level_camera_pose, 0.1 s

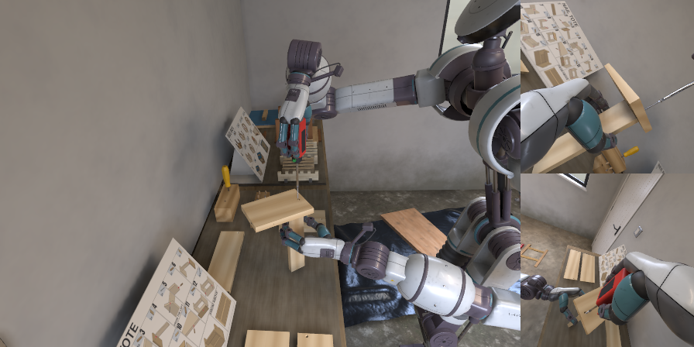R 67 409 854, 1 100 1, -52 1 -86, 35, tips 21 29 153, 29 85 155, 6 86 154. L 50 669 847, -46 -8 88, 89 3 46, 48, tips 20 -24 153, 30 -92 154, 6 -92 155. Base. Camera 1704, -5 49 87, 100 9 0
R517602464501600501448501414035t500500500i500500500m500500500 L513667462454492588589503546048t500500500i500500500m500500500 B500500500

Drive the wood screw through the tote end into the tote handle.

R517602463501600501449501414021t503538487i500473491m501484494 L513667462454492588589503546033t501460488i500528493m500514496
